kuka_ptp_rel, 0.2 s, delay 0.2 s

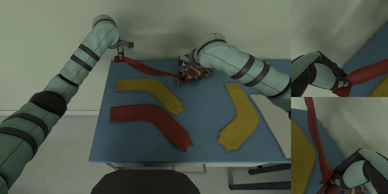R joints 59 51 -44 109 75 -95 78, 541 -153 960, 0 0 -100, 98 21 0, 0, tips 13 30 105, 18 42 105, 3 39 104. L joints 63 22 -25 76 54 -102 67, 651 114 962, 1 0 -100, -100 0 -1, 0, tips 13 -32 105, 18 -42 106, 3 -41 105. Torso joints 250. Base. Head 0 48. Camera 133 -1 1365, 57 0 -82, 0 -100 0

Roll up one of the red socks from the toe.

R: PTP_REL {A1 -2.22, A2 2.49, A3 0.40, A4 4.37, A5 -0.15, A6 -0.18, A7 1.90}
L: PTP_REL {A1 -2.46, A2 -0.52, A3 -0.10, A4 5.12, A5 0.50, A6 -3.97, A7 3.44}
